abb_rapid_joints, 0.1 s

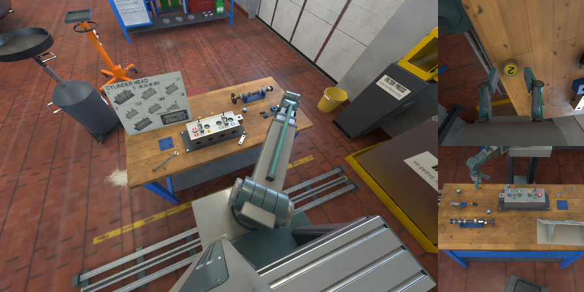R joints 45 88 30 30 0 -88 60, 418 -364 46, 0 1 -100, 97 -25 0, 51. Torso joints 654. Base. Head -20 60. Camera 18 147 777, 47 -17 -87, -34 -94 0
MoveAbsJ [44.8,87.8,29.5,29.5,0.1,-88.1,59.7], vmax, fine, tool0;
g_MoveTo 51.0;
Set_torso [654.1];
Set_base [0.0,0.0,0.0];
Set_head [-19.9,59.9];

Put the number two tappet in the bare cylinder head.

MoveAbsJ [44.8,86.3,29.7,29.7,0.1,-86.6,59.7], vmax, fine, tool0;
